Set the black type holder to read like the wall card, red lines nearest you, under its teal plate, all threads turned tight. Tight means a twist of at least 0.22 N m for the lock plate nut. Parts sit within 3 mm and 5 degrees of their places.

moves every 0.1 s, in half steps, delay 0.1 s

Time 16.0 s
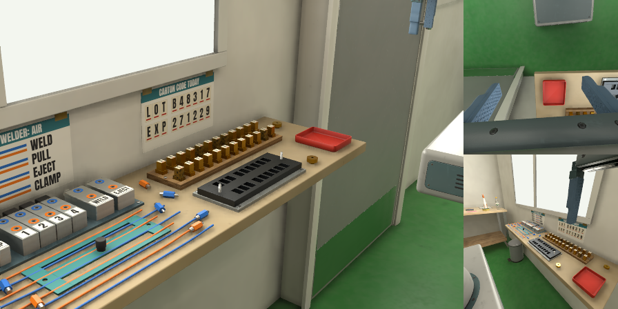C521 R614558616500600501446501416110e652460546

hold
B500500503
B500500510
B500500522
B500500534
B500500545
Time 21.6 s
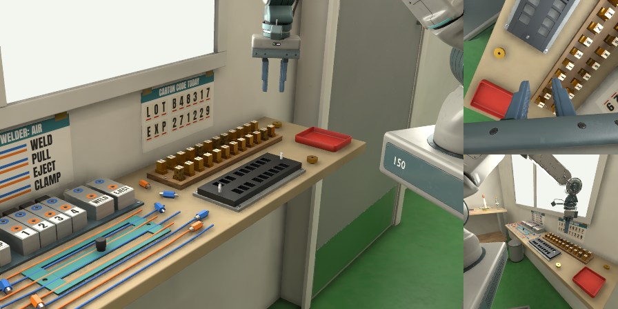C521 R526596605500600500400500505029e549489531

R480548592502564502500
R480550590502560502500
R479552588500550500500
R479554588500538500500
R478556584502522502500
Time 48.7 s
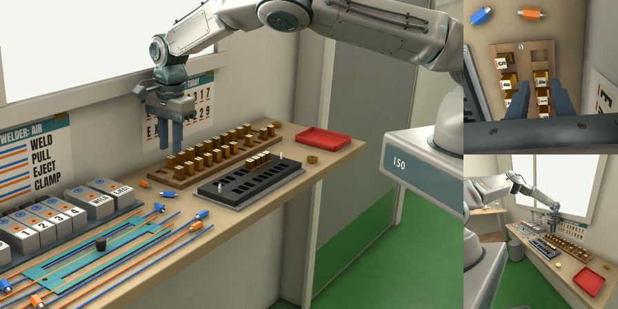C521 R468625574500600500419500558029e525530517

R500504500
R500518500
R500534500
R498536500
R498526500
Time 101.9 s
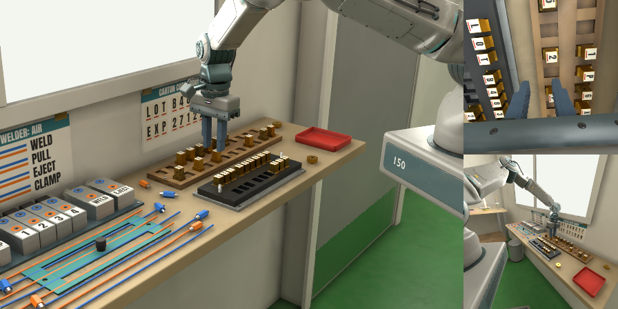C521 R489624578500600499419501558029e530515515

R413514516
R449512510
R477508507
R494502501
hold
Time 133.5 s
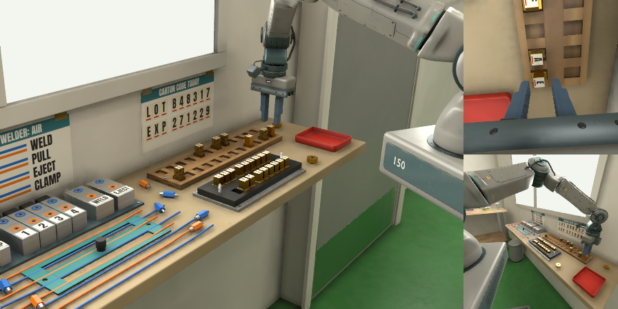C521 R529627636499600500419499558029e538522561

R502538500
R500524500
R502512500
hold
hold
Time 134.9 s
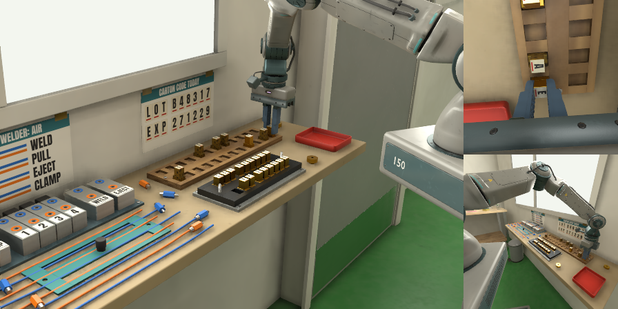C521 R529634635499600500419499558015e538526562

R499436494
R494432469
R487456435e489458437
R476480403e483460416
R473492379500500498500
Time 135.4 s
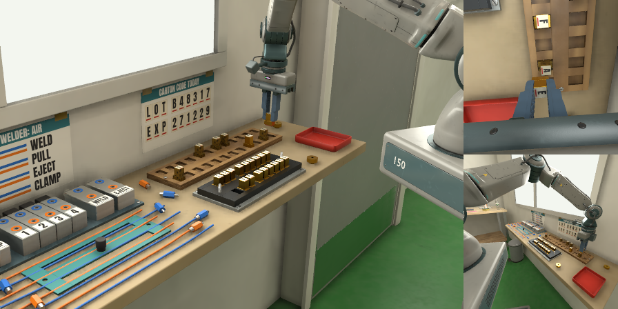C521 R527622627499600500419499558015e538517555

R471500369
R471500369
R471500369
R471500369
R471500371
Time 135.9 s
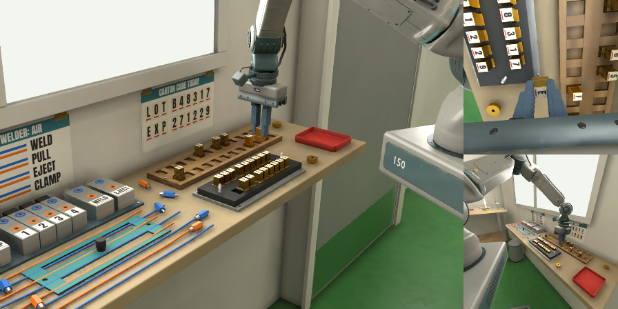C521 R519622594500600500419500558015e535507530

R471500371e513482403
R471500371e515486403
R471500369e519488404
R469502372e522490410
R470506375e523496416
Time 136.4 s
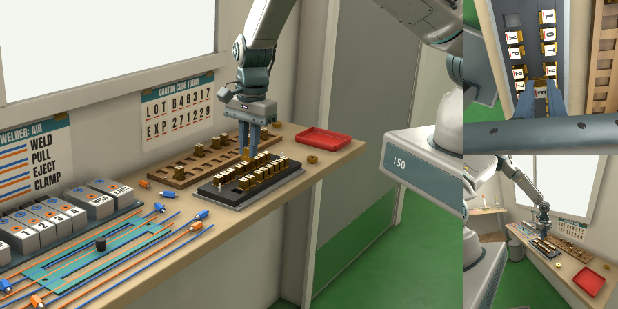C521 R511622561500600500419500558015e539502506

R477508400
R486508431
R493506467
hold
hold
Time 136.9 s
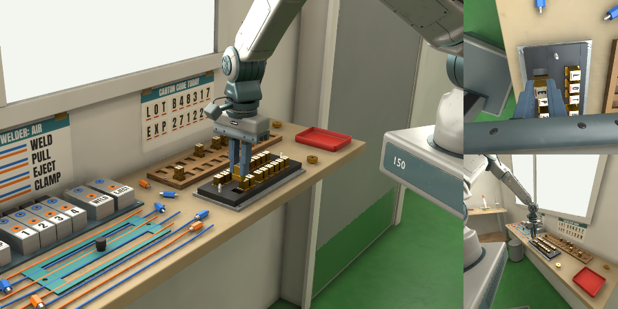C521 R507624542500600500419500558015e543502491

hold
hold
R500518500
R498536500498500500500
R498542500
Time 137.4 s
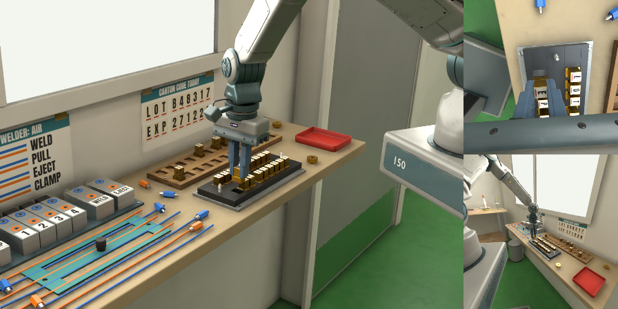C521 R507626542500600500419500558015e542502491

R500534500
R502526498
R500520500
R500512502
hold
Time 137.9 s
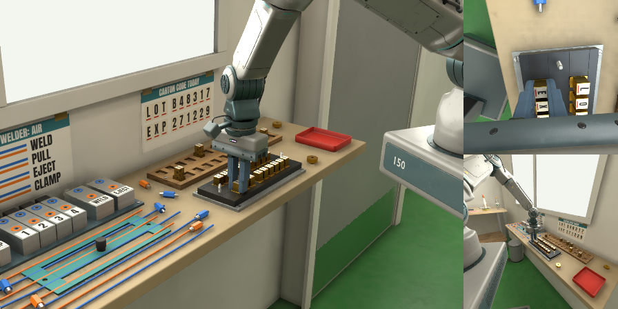C521 R507634542500600499419500558015e538507494

R500500500
R500500500500500500500
R500500500500500500514
hold
hold
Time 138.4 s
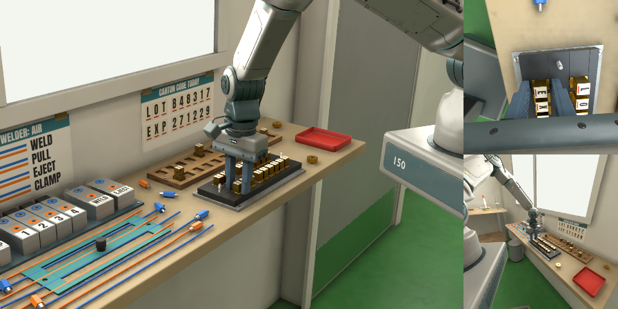C521 R507634542499600499419500558029e538507494

hold
R500496500
R500474500
R497450495500496500505
R477448478500476500500
R452464457500454500500e515492474
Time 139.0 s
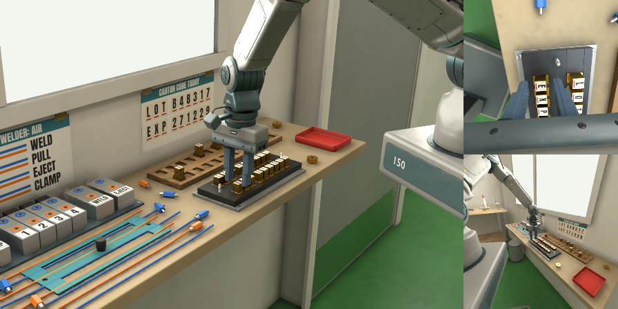C521 R506627541499600499417500556034e540504493

R425484432500438500500e505512466
R407496417500434500500
R400500410500432502500
R399500408500432502500
R399500408500432502500
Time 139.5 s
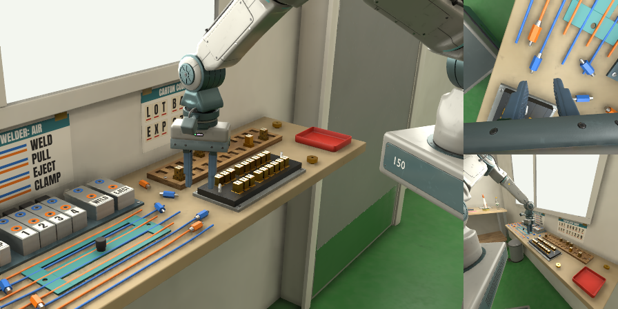C521 R485624522499600499400500504034e541507486

R399500408500432500500
R400500410500432500500e475560489
R400502410500434502500
R398508409500434502500
R401514414500434502500
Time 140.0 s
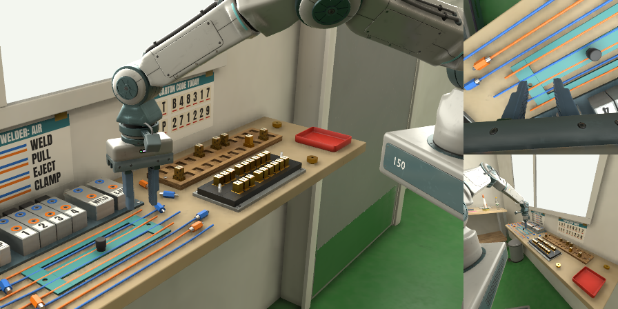C521 R459624499500600500415500447034e536521482

R421522433500442502500
R447524452500456502500
R472516475498476500500
hold
hold
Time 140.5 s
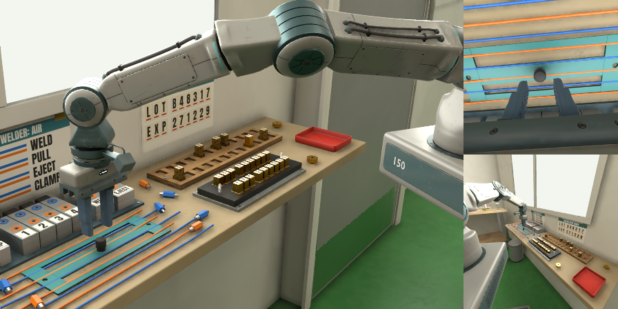C521 R444629486500600500442500419034e528541487

R500500500500500502500
hold
hold
R504516499
R507534496
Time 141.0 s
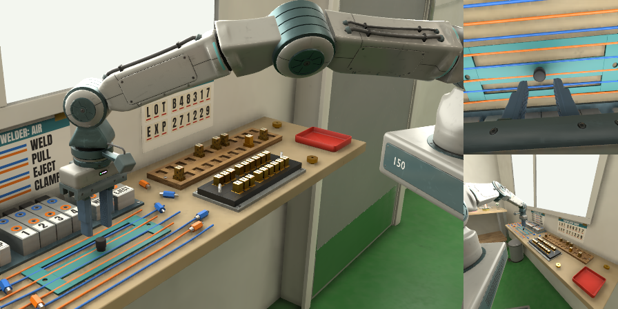C521 R444629486499600500442500419034e528542487

R507544496
R504536497
R502524500
R500512500
R500504500
